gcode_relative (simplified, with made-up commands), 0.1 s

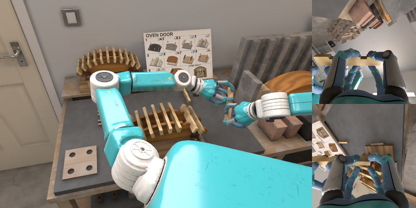R 424 32 1008, 48 40 -78, -78 61 -17, 30, tips 0 -22 123, 22 0 123, 0 22 123, -22 0 123. L 512 49 1047, 24 -93 -29, 94 30 -17, 33, tips 0 22 122, 23 0 122, 0 -24 122, -25 0 122. Base. Camera -212 160 1551, 74 20 -64, 28 -96 3

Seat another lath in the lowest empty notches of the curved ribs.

T1 G91 G1 X-0.1 Y0.2 Z-0.5 A0.0 B0.0 C0.0 S22.3
T1 M100 (thumb) 0.0 1.6 0.0
T1 M100 (index) -1.7 0.0 0.0
T1 M100 (middle) 0.0 -1.3 0.0
T1 M100 (ring) 1.5 0.0 0.0
T2 G91 G1 X0.0 Y0.0 Z0.0 A0.0 B0.0 C0.0 S17.7
